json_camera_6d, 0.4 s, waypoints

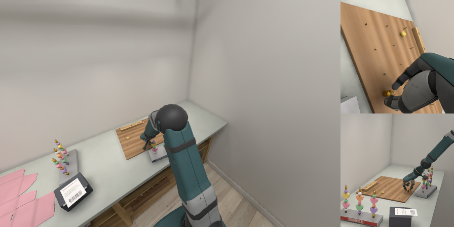R -167 224 873, 23 66 72, -80 -30 52, 7, tips 15 31 125, 15 63 126, 7 44 74. Base. Camera 717, 0 -82 -57
{"arm": {"position": [-0.167, 0.224, 0.873], "rotation": [-0.561, 0.692, -0.455, -0.797, -0.301, 0.524], "gripper": 0.007, "thumb": [0.015, 0.031, 0.125], "index": [0.015, 0.063, 0.126], "middle": [0.007, 0.044, 0.074]}, "base": [0.000, 0.000, 0.000]}

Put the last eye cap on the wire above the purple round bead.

{"arm": {"position": [-0.167, 0.224, 0.873], "rotation": [-0.562, 0.692, -0.453, -0.795, -0.302, 0.526], "gripper": 0.000, "thumb": [0.015, 0.040, 0.125], "index": [0.017, 0.051, 0.125], "middle": [0.007, 0.044, 0.073]}, "base": [0.000, 0.000, 0.000]}
